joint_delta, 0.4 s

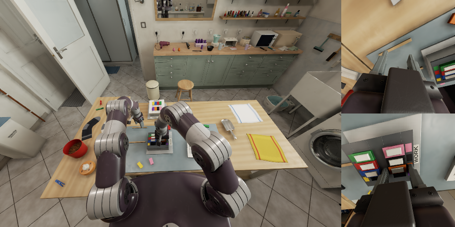R joints -33 45 30 79 1 26 32, 419 44 76, 0 1 -100, 1 -100 -1, 56. L joints 5 67 6 65 -1 42 -43, 574 238 79, -1 1 -100, -62 -78 0, 56. Torso joints 786. Base. Camera 21 -1 858, 65 -2 -76, -3 -100 0

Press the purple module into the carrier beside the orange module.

R548432499546501524389500 L500501500499500501501500 B500500500
